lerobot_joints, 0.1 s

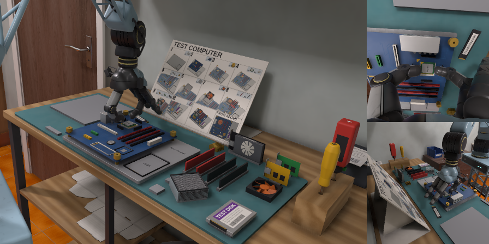R joints -35 31 -1 105 0 45 21, 595 360 55, -1 -1 -100, 97 23 -1, 27, tips 0 -27 157, 30 124 158, 0 24 160, -30 120 161. Torso joints 464. Base. Camera 79 -598 514, 57 72 -39, 80 -59 8
{"j1.pos": -34.6, "j2.pos": 30.8, "j3.pos": -0.7, "j4.pos": 104.6, "j5.pos": 0.1, "j6.pos": 45.2, "j7.pos": 20.7, "grip.pos": 18, "thumb_x.pos": 0.0, "thumb_y.pos": -26.5, "thumb_z.pos": 157.4, "index_x.pos": 30.3, "index_y.pos": 124.2, "index_z.pos": 157.5, "middle_x.pos": 0.0, "middle_y.pos": 24.0, "middle_z.pos": 160.3, "ring_x.pos": -30.3, "ring_y.pos": 119.6, "ring_z.pos": 161.5, "t1.pos": 464.0, "forward.pos": 0.0, "left.pos": 0.0, "turn_left.pos": 0.0}

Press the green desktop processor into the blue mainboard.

{"j1.pos": -34.6, "j2.pos": 30.8, "j3.pos": -0.6, "j4.pos": 104.6, "j5.pos": 0.1, "j6.pos": 45.1, "j7.pos": 20.6, "grip.pos": 18, "thumb_x.pos": 0.0, "thumb_y.pos": -26.9, "thumb_z.pos": 157.6, "index_x.pos": 30.3, "index_y.pos": 124.8, "index_z.pos": 157.2, "middle_x.pos": 0.0, "middle_y.pos": 24.3, "middle_z.pos": 160.5, "ring_x.pos": -30.3, "ring_y.pos": 123.1, "ring_z.pos": 158.0, "t1.pos": 464.0, "forward.pos": 0.0, "left.pos": 0.0, "turn_left.pos": 0.0}
